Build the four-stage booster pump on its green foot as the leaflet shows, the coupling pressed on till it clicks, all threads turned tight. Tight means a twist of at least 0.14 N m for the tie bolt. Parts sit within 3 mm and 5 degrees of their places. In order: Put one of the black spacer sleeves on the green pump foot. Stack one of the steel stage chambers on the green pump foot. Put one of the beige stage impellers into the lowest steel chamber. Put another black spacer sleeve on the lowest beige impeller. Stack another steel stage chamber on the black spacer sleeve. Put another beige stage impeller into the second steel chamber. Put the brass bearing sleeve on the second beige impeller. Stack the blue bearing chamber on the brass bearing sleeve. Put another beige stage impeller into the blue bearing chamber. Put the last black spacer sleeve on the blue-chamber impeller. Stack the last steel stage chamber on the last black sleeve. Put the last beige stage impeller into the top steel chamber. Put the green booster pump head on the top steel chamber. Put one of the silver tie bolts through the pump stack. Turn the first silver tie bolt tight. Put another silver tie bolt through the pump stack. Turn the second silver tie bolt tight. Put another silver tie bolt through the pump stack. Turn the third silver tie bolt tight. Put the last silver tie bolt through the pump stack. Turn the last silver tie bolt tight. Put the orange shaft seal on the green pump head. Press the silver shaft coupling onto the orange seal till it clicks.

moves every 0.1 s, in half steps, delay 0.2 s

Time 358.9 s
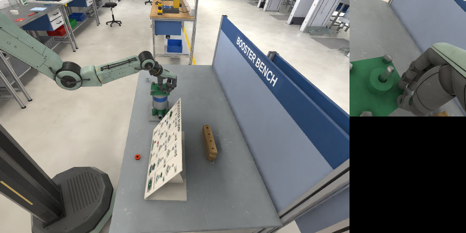C543 R499649468504600503579495561014t520535648i531564650m508573650r487548580e395601415

Rt505539481i496483491r500500496
R502500501501502498500m501477488r500500497
R506498500500522500500t503534483i496490495r500500497
R506498500500546500500t502535483i495489495m506478489r500500497
R506498502501556498500m506477489r500501497
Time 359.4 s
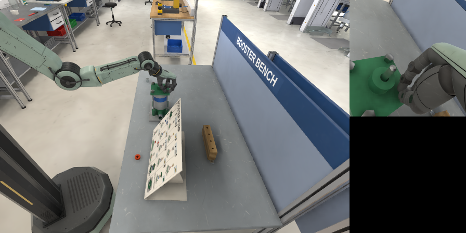C543 R498649468504600503579495561000t521545646i531555646m500569648r487548575e394602415

R506498502501550498500t501536482m505476488r500501497
R505500504500542500500t501538482i494489495m501474487r500501497
R505500504500538500500t501539481r500501497
R505500504500538500500i495488494
R506500502500538500500i497486493m498472486r500502498
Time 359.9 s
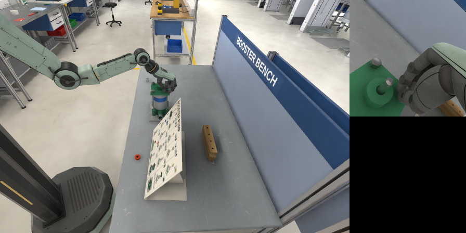C543 R499649467505600502597495523000t521543647i531554646m508572650r487549570e390603420

R504502499500536500500
R504502499500528500500
R504502501500522500500
R504502501499516502500
R504502501499510502500t505530488i498493496m496479490
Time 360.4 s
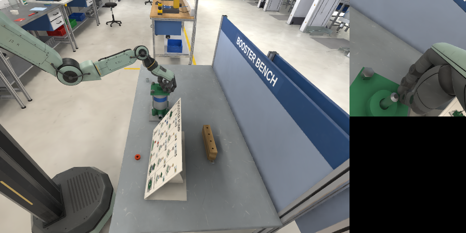C543 R499649468506600500600494493001t517542648i528551646m510573651r487552567e391601425

Rt502509498i500499499m498493498
Rt501500500i500501500m500499500
Rt502500500i501502501m501500500
Rt501500499m501501499
Ri501503500
